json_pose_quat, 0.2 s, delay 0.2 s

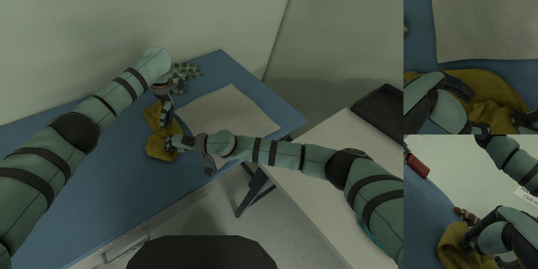R 447 111 830, 15 60 -79, 19 76 62, 0, tips 11 48 99, 17 36 103, 4 32 101. L 526 124 866, -76 14 -64, -63 12 77, 44, tips 13 -11 104, 17 -68 105, 4 -68 105. Base. Head 0 48. Camera 134 -1 1365, 57 0 -82, 0 -100 0
{"right": {"position": [0.447, 0.111, 0.830], "rotation": [0.040, 0.116, 0.938, 0.323], "gripper": 0.000, "thumb": [0.011, 0.048, 0.099], "index": [0.017, 0.036, 0.103], "middle": [0.004, 0.032, 0.101]}, "left": {"position": [0.526, 0.124, 0.866], "rotation": [0.273, 0.580, -0.696, -0.325], "gripper": 0.044, "thumb": [0.013, -0.011, 0.104], "index": [0.017, -0.068, 0.105], "middle": [0.004, -0.068, 0.105]}, "base": [0.000, 0.000, 0.000], "head": [0.000, 0.839]}

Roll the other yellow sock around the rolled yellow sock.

{"right": {"position": [0.446, 0.112, 0.830], "thumb": [0.017, 0.066, 0.088], "index": [0.014, 0.019, 0.092], "middle": [0.004, 0.027, 0.098]}, "left": {"position": [0.511, 0.131, 0.891], "rotation": [0.204, 0.607, -0.729, -0.243], "gripper": 0.045}, "base": [0.000, 0.000, -0.001]}
